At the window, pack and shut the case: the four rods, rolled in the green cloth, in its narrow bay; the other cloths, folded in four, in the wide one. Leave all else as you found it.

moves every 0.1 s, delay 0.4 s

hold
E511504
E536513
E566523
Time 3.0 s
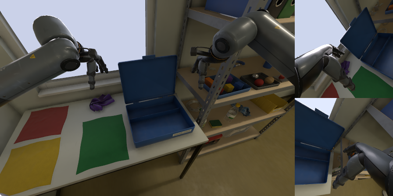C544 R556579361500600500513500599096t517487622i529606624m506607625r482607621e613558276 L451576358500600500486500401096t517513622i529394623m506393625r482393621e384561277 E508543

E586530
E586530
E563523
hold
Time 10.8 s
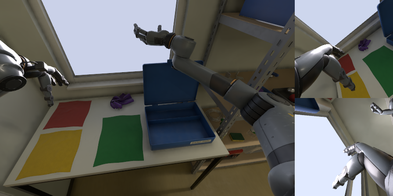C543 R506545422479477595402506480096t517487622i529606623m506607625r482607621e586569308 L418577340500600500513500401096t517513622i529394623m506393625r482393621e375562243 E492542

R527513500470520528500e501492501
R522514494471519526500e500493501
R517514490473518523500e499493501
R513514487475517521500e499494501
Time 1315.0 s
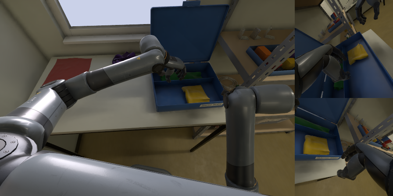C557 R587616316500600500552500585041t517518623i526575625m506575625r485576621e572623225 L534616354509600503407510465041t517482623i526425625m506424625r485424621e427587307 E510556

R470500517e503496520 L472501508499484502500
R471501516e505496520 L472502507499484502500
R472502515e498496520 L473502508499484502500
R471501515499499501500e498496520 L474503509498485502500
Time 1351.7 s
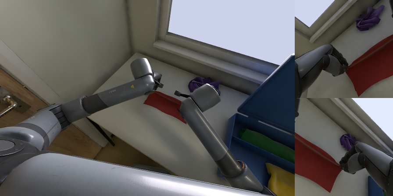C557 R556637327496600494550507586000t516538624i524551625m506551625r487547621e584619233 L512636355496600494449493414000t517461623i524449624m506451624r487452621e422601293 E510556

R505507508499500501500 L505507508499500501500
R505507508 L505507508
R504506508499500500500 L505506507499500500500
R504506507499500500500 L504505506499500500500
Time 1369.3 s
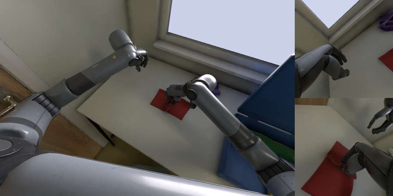C557 R534647338500600501415499552000t516534624i524550625m506552625r487547621e597608249 L494619378500600500449500414024t517474623i525433624m506433624r486432621e415591299 E510556

hold
hold
R500504500
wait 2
R500500500
R500498500499500500500
R500495500
R500490500
R500486499
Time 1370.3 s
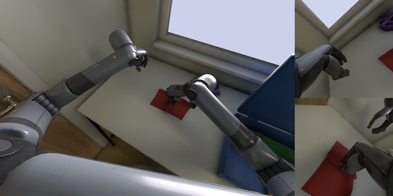C557 R534647338500600501415499552000t516534624i524551625m506552625r487547621e597608250 L494619378500600500449500414024t517474623i525433624m506433624r486432621e415591299 E510556

R500484499
R500484500
R500484501
R500484501500500501500
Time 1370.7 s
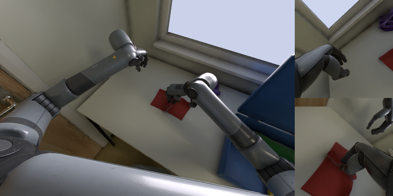C557 R534645338500600500415500553000t516534624i524551625m506552625r487547621e597608250 L494619377500600500449500414024t517474623i525433624m506433624r486432621e415591298 E510556

R500484500
R500485499
R500485499
R500484499500500501500
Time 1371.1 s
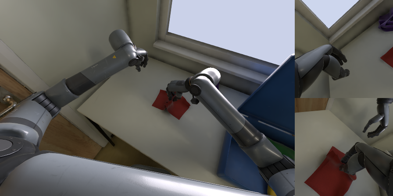C557 R534638338500600500415500552000t516534624i524551625m506552625r487547621e598606251 L494619378500600500449500414024t517474623i525433624m506433624r486432621e415591298 E510556

R500484499
R500484499500500501500
R500484499
R500484499501500501500
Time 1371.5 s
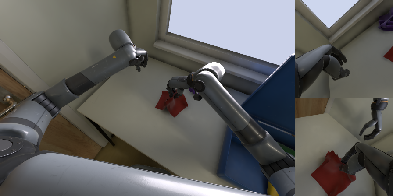C557 R534632338499600500415499553000t516534624i524551625m506552625r487547621e599605253 L494619378500600500449500414024t517474623i525433624m506433624r486432621e415591299 E510556

R500485499501500501500
R501485498501500501500
R501484498501500501500
R500484498500500502500
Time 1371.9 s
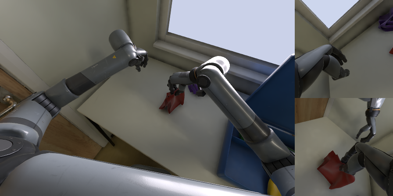C557 R534624337497600500415498553000t516534624i524551625m506552625r487547621e600604254 L494619378500600500449500414024t517474623i525433624m506433624r486432621e415591298 E510556

R500485498500500502500
R500491499
hold
R500500500
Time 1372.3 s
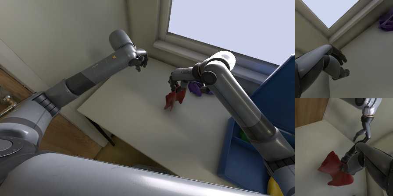C557 R534618337496600502415495553000t516534624i524551625m506552625r487547621e601602255 L494619378500600500449500414024t517474623i525433624m506433624r486432621e415591298 E510556

hold
hold
R502496495501500500500
R505491487502499501500
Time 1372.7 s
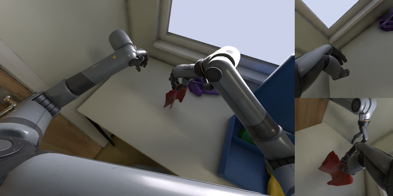C557 R534613336494600502415494553000t516534624i524551625m506552625r487547621e602602256 L494619378500600500449500414024t517474623i525433624m506433624r486432621e415591299 E510556

R508487481502499502500
R509487480
R508487481501500502500
R509488481501499502500e505502483
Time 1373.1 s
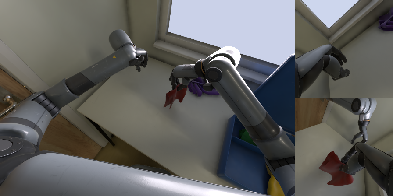C557 R534613336494600503415494553000t516534624i524551625m506552625r487547621e602602255 L494619377500600500449500414024t517474623i525433624m506433624r486432621e415591298 E510556

R509488481501499502500
R510489480
R511490480501500501500
R511491480501499502500
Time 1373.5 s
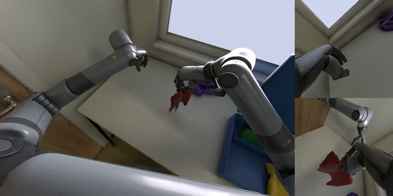C557 R537607328491599505415490552000t516534624i524551625m506552625r487547621e606602248 L494619378500600500449500414024t517474623i525433624m506433624r486432621e415591299 E510556

R509493485501499502500e481520487
R507496489e442545499
R506499491e417551508
R506500493499500500500e415537514
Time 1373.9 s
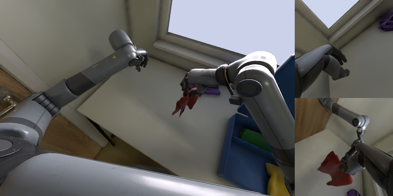C557 R542603319489599507415487551000t516534624i524551625m506552625r487547621e608602239 L494619378500600500449500414024t517474623i525433624m506433624r486432621e415591298 E510556

R506501492498500500500e423521516
R504501494497500500500e451508512
Re481501506
R500500500
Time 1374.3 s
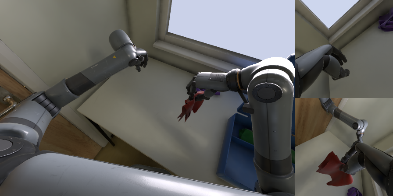C557 R545600314486599509415484550000t516534624i524551625m506552625r487547621e588617237 L494619378500600500449500414024t517474623i525433624m506433624r486432621e415591299 E510556

hold
hold
L500500500
hold
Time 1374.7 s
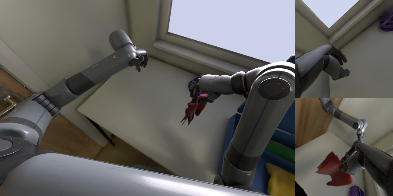C557 R547601311486599507415484551000t516534624i524551625m506552625r487547621e567622241 L494619378500600500449500414024t517474623i525433624m506433624r486432621e415591299 E510556

hold
hold
hold
hold
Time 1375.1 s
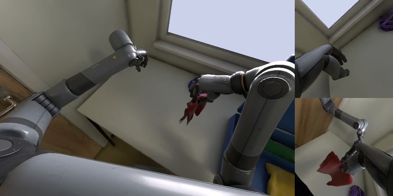C557 R547601311486599507415485551000t516534624i524551625m506552625r487547621e567622241 L494619378500600500449500414024t517474623i525433624m506433624r486432621e415591298 E510556

hold
hold
hold
hold
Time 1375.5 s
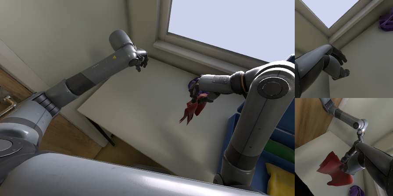C557 R547601311486599507415485551000t516534624i524551625m506552625r487547621e566622241 L494619378500600500449500414024t517474623i525433624m506433624r486432621e415591298 E510556

hold
hold
hold
hold
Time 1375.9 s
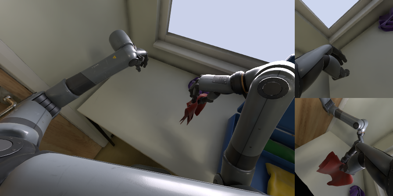C557 R547601311486599507415485551000t516534624i524551625m506552625r487547621e566622241 L494619378500600500449500414024t517474623i525433624m506433624r486432621e415591298 E510556

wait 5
B500500498
B500500490
B500500477
L501500500 B500500463
R502500499 L503500500 B500500451
B500500441
B499500433
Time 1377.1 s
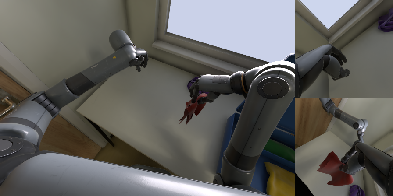C557 R547601311486599507415485551000t516534624i524551625m506552625r487547621e567622242 L494619378501600500449500414024t517474623i525433624m506433624r486432621e415591298 E510556

R501500500 L501499499 B499500428
B499500425
B500500423
B500500425
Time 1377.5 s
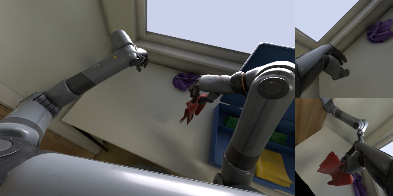C557 R547601311486599507415485551000t516535624i524551625m506552625r487547621e567622241 L495619378501600500449500414024t517474623i525433624m506433624r486432621e415591299 E510556

B499500429
B499500436
B499500445
L499500500 B499500456
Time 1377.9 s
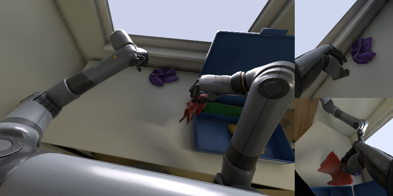C557 R547601311486599507415485551000t516535624i524551625m506552625r487547621e566622243 L495619378500600500449500414024t517473623i525433624m506433624r486432621e413591296 E510556

R499500500 B499500468
L498500500 B499500481
L498500500
R498499500 L497500500
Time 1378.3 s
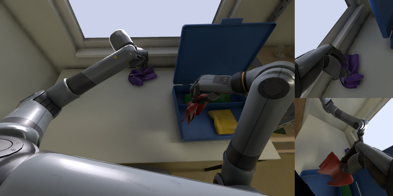C557 R547601311486599507415485551000t516535624i524551625m506552625r487547621e566622242 L495619378500600500449500414024t517473623i525433624m506433624r486432621e414591298 E510556

L498500500
hold
hold
hold
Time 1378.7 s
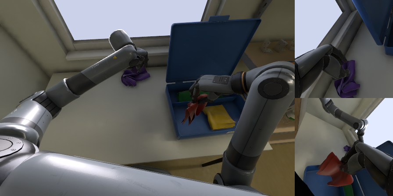C557 R547601311486599507415485551000t516535624i524551625m506552625r487547621e566622241 L494619378500600500449500414024t517473623i525433624m506433624r486432621e415591299 E510556

hold
hold
hold
hold
